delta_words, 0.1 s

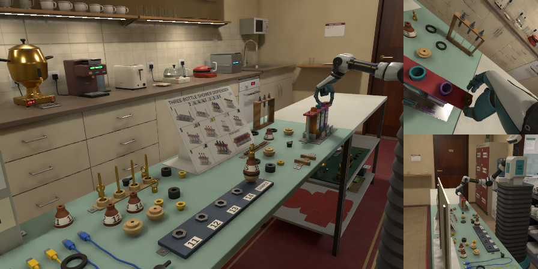R 635 314 1541, 10 99 -9, -74 13 66, 39, tips 11 19 124, 24 73 125, 7 74 125, -10 40 66, -22 39 60. Base. Camera 459, -1 29 96, 100 3 0

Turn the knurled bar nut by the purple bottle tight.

R left 1 up 1 tipaway 0 open 2t504498501m500500500r500500500l500500500 B500500500
